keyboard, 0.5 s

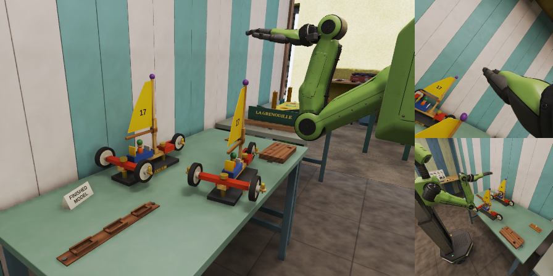R 189 17 952, -47 79 40, -60 -62 50, 29, tips 55 104 74, 27 143 97, 5 153 102, -17 145 97. Base. Camera 493, 1 31 95, 100 -3 0

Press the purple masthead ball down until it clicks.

> d46 f6 w58 i5 e9 l7
